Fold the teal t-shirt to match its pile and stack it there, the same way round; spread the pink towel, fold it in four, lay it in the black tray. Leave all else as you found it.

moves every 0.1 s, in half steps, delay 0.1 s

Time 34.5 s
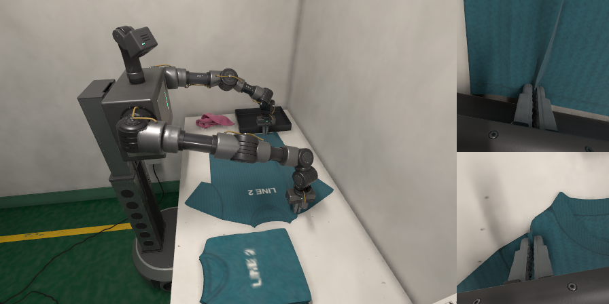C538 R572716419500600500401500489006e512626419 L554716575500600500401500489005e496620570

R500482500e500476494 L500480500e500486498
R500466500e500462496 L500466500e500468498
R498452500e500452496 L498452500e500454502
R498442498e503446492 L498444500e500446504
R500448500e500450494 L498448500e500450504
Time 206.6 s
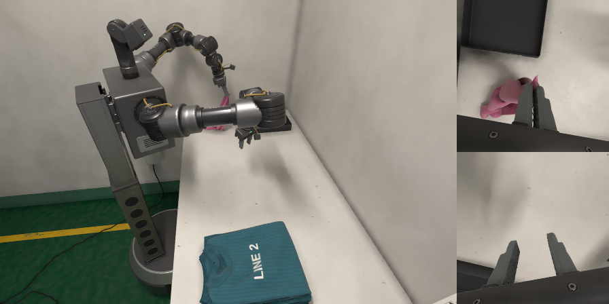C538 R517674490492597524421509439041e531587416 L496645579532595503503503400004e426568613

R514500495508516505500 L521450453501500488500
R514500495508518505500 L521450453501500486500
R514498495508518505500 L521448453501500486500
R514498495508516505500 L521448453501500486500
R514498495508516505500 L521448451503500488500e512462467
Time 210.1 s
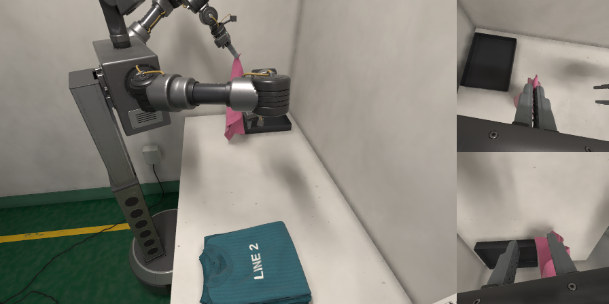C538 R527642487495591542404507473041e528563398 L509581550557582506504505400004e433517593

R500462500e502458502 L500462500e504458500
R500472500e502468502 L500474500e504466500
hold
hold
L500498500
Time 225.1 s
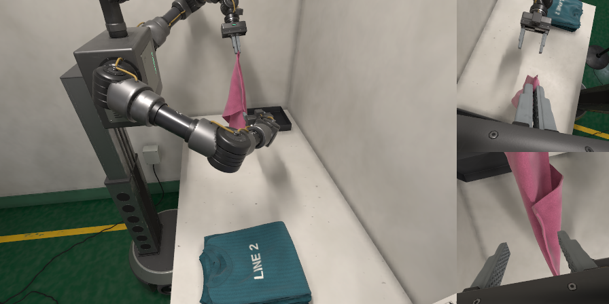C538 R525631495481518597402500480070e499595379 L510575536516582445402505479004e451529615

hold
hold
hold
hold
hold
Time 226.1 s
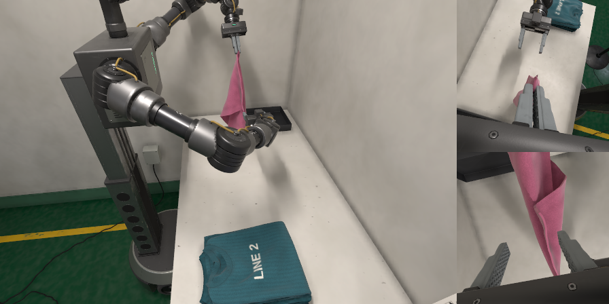C538 R525631495481518597402500480070e499595379 L510575536516582445402505479004e451529615

hold
hold
hold
hold
hold
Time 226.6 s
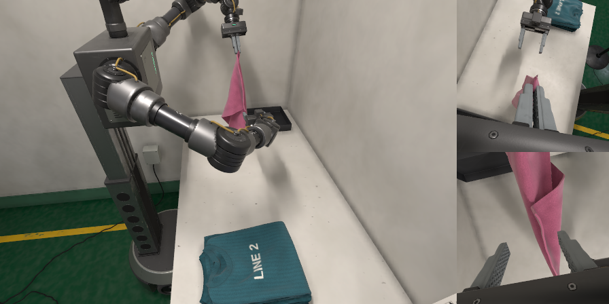C538 R525631495481518597402500480070e499595379 L510575536516582445402505479004e451529615

hold
hold
hold
hold
hold
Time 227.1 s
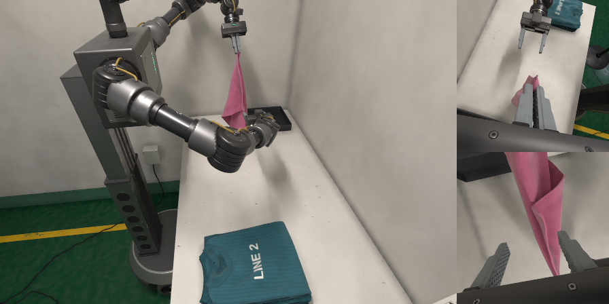C538 R525631495481518597402500480070e499595379 L510575536516582445402505479004e451529615

hold
hold
hold
hold
hold
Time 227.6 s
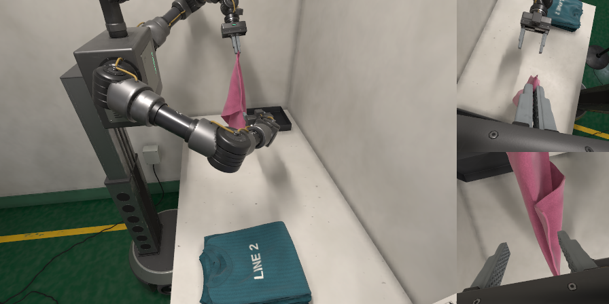C538 R525631495481518597402500480070e499595379 L510575536516582445402505479004e451529615

hold
hold
hold
hold
hold
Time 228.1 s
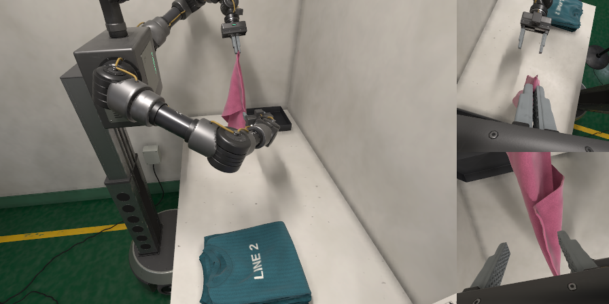C538 R525631495481518597402500480070e499595379 L510575536516582445402505479004e451529615

hold
hold
hold
hold
hold
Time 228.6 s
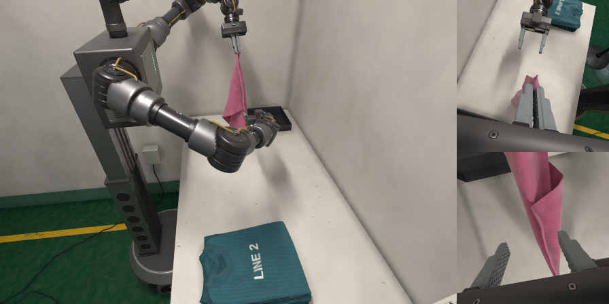C538 R525631495481518597402500480070e499595379 L510575536516582445402505479004e451529615

hold
hold
hold
hold
hold
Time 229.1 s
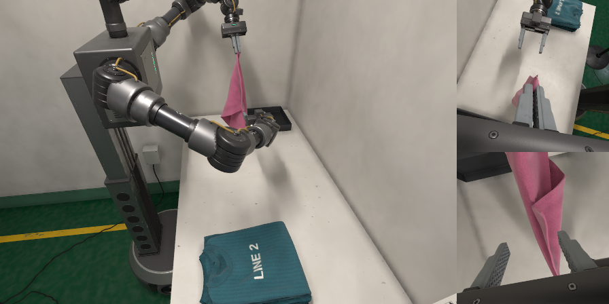C538 R525631495481518597402500480070e499595379 L510575536516582445402505479004e451529615

R493502510502502500496
R489506521504504502488
R482510533506506502500
R481510539508508501492
R479514543508510501500
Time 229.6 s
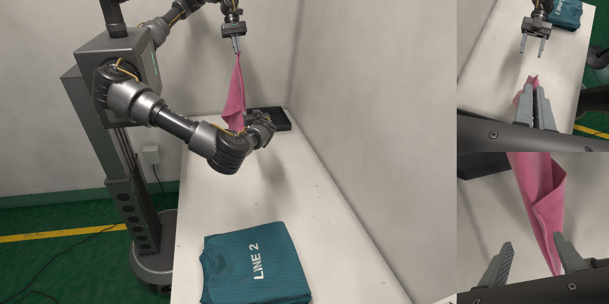C538 R522633501484514598401500484050e498600381 L510575536516582445402505479004e451529615

R481512545508510501494
R481512545506508500500
R485510545504506500500
R487508547e504516536
R491506547502502500497e505512538
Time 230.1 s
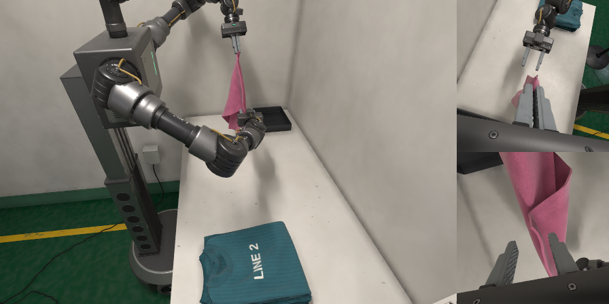C538 R518636512490510599401500490044e497607388 L510575536516582445402505479004e451529615

R493506550502502500500e507510543
R493506550
R495504542
R496502534
hold
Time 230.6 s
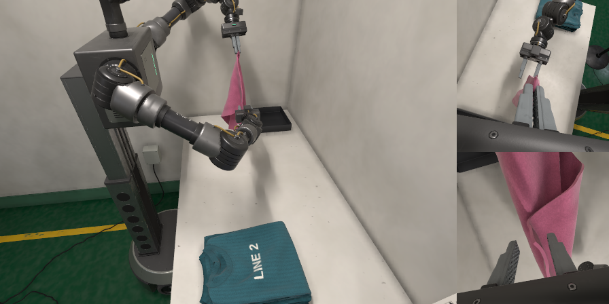C538 R517637523491509599400500491041e498610398 L510575536516582445402505479004e450529615

R500500506
hold
hold
hold
hold
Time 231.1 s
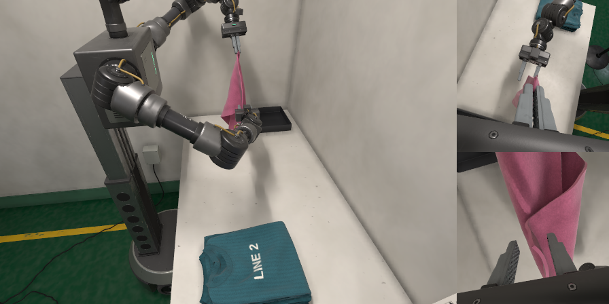C538 R517637524491509599400500491041e498610399 L510575536516582445402505479004e450529615

hold
hold
hold
hold
hold
hold
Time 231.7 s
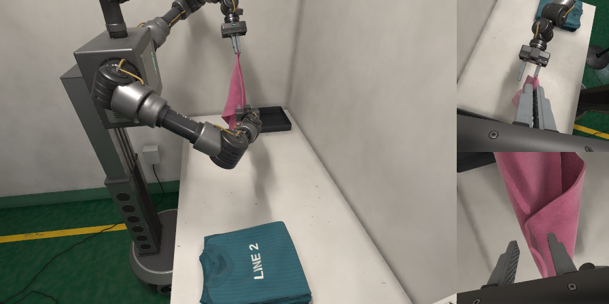C538 R517637524491509599400500491041e498610399 L510575536516582445402505479004e450529615

hold
hold
hold
hold
hold
hold
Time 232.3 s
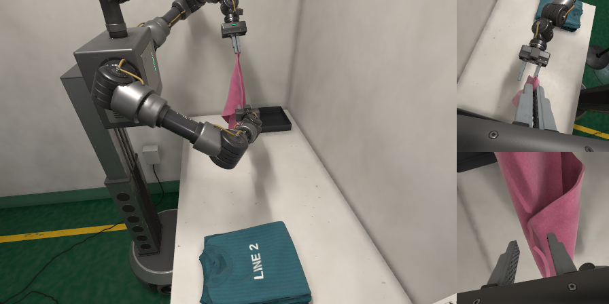C538 R517637524491509599400500491041e498610399 L510575536516582445402505479004e450529615

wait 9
R500500500500500500460
hold
hold
hold
hold
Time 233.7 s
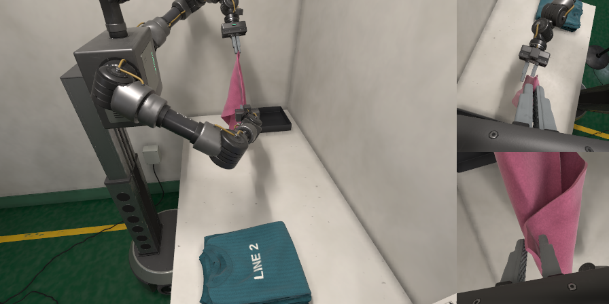C538 R517637524491509599400500491005e498610399 L510575536516582445402505479004e450529615

hold
hold
hold
hold
hold
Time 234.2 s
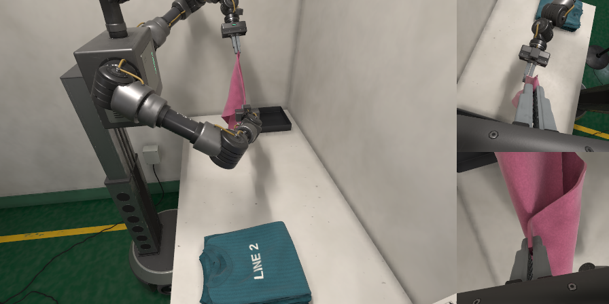C538 R517637524491509599400500491003e498610399 L510575536516582445402505479004e450529615

hold
hold
hold
hold
hold
R500498498 L500500500
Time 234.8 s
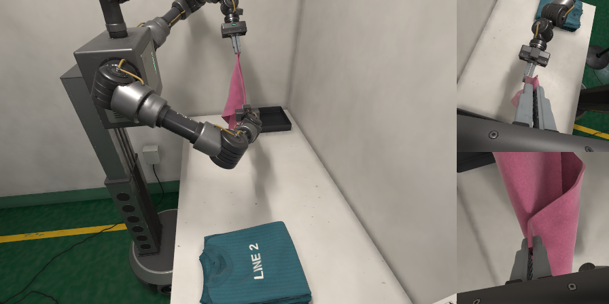C538 R517637524491509599400500491003e498610399 L510575536516582445402505479004e450529615

R502498496498502498500 L502500502500498500500
R505496492496502498500 L504500502500494500500
R507496488494502498500 L506500504498492500500
R509494487492504495500 L508500505498492498500
R511492483488504493500 L510502507498490498500
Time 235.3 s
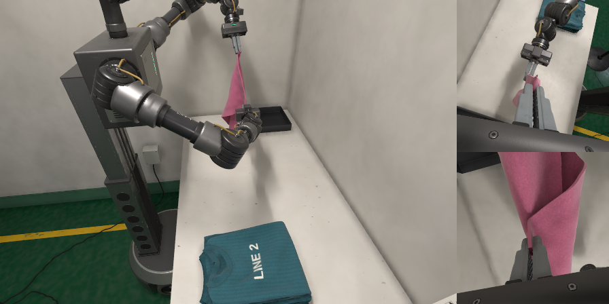C538 R518636522492512599400501492003e499608396 L511576536518582445403505475004e450530615

R513490481486504493500 L511502509500486498500
R515486479486506493500 L513502509500484498500
R518488477484508493500 L515502509500482498500
R518484475485508491500 L515502509498482498500
R518484477485506491500 L515502511498482498500
